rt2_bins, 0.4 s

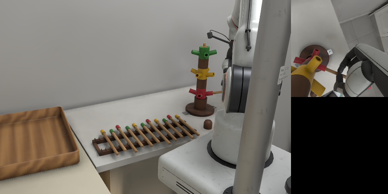R 403 -396 100, -29 65 -70, 17 -69 -71, 0, tips 23 54 154, 26 78 158, 9 64 89, -14 61 80, -31 59 72. Base. Camera -327 658 617, 70 -59 -40, -64 -77 2

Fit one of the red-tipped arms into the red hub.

0 128 128 128 128 128 128 255 126 121 130 127 135 130 128 128 128 128 128 128 128 128 128 128 128 128
